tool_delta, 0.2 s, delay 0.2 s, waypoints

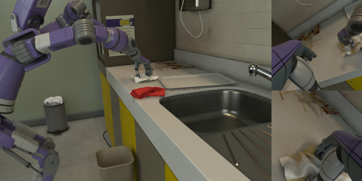R 24 298 1375, 0 100 0, 76 0 65, 52, tips 14 13 124, 21 80 125, 4 80 125, -12 81 122. L -216 80 1422, 0 100 0, -89 0 -45, 96, tips 15 12 123, 21 -106 124, 4 -106 125, -13 -107 122. Camera 1192, -2 27 96, 100 6 0

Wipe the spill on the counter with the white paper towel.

R504470502500500500499t501501501i500500500m500500501 L500500500
